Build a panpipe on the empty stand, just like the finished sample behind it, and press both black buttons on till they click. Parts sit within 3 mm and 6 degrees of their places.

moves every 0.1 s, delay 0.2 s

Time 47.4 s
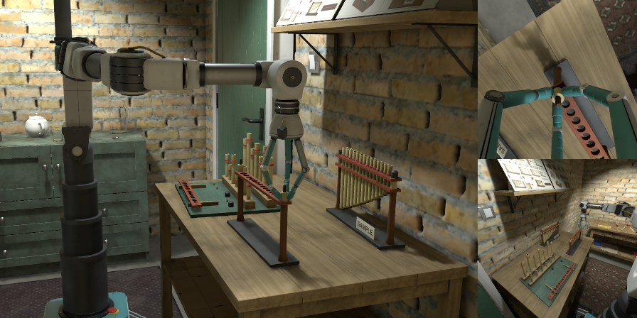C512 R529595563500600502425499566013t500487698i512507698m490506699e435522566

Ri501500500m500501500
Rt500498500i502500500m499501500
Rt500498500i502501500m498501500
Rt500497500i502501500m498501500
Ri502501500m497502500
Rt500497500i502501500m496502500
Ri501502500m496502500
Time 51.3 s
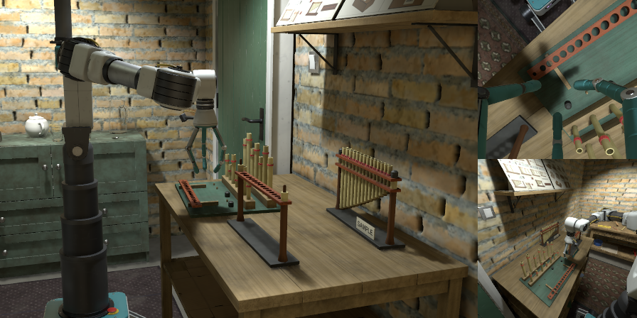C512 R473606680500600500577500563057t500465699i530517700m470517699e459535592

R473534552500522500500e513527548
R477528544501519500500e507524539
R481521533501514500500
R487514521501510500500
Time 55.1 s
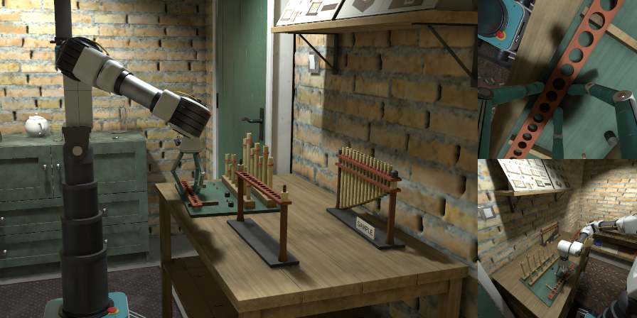C512 R458633709500600500597500524037t500472699i518512699m480513699e464556619

R503478495
R508469487
R515463476500499500500e502470472
R522461465e498465461
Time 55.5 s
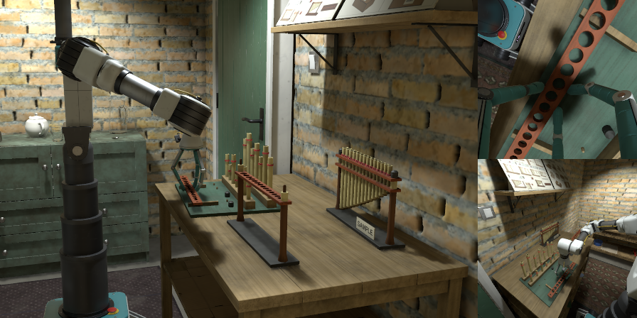C512 R458629708500600500597500524037t500471699i518512699m479513699e465555618

R527460457t500506499i498494499m501496499e493464455
R529460453499499500500e489463452
R531460452
R531460452499498500500
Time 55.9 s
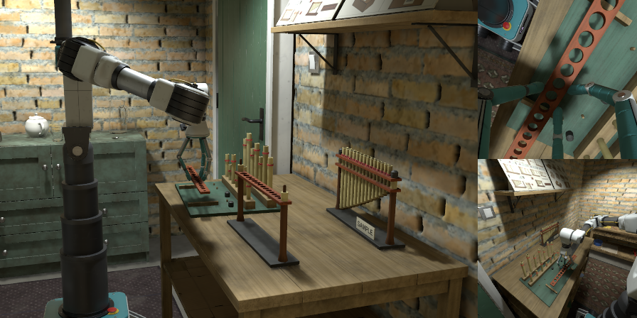C512 R466616697500600501597500525037t500471699i518512699m479513699e464545607

R531460451
R531460451
R531459451500499500500
R531460451
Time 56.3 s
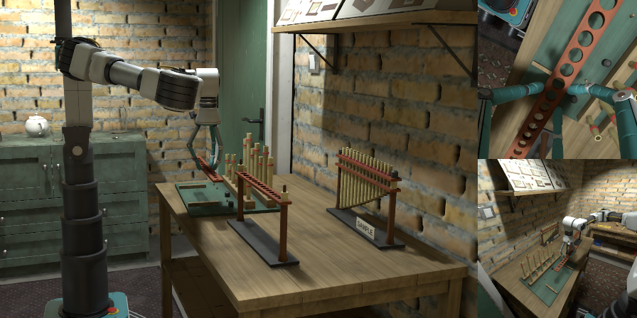C512 R476603681500600500596500527037t500471699i518512699m480512699e459535593

R532462450499499500500
R532465450499499500500
R534471447499499500500
R536479445e478484477
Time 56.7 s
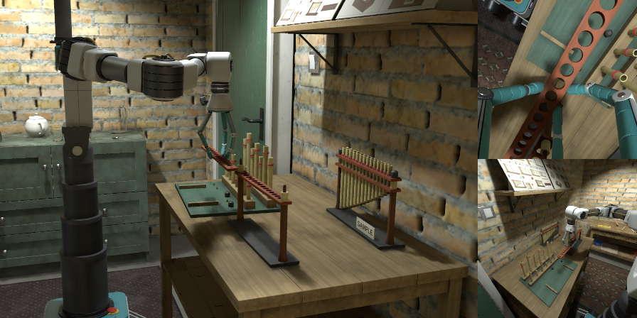C512 R487590665500600500596500527037t500471699i518512699m480512699e452527581

R536487442499498500500
R537493441
R537498441
R538500441500499499500
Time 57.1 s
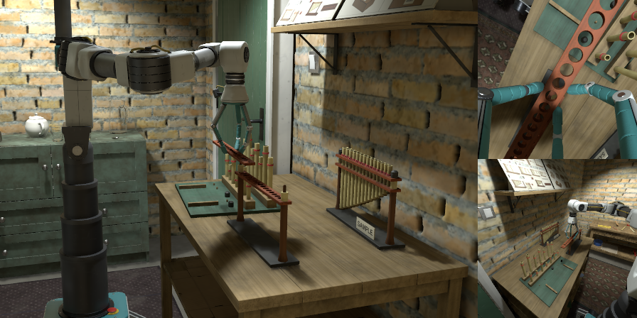C512 R498583646500600500596500529037t500471699i518512699m480512699e445522574

R538500440500498499500
R538500440
R536501443
R533502448499499499500
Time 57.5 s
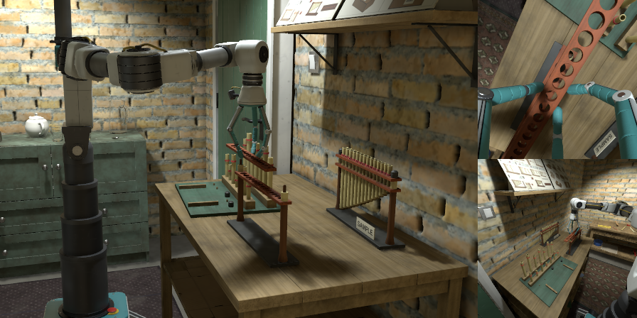C512 R511583627499600501595500531037t500471699i518512699m480512699e440521570

R527503457
R519503467499499499500m500496500
R512503479
hold
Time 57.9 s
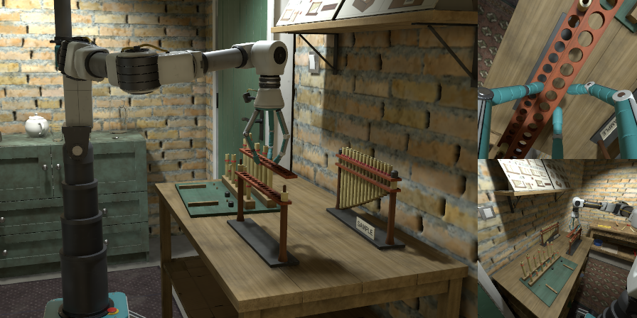C512 R522584610500600501595500532037t500471699i518512699m480512699e439521569

hold
hold
hold
hold
R493501500499500500500
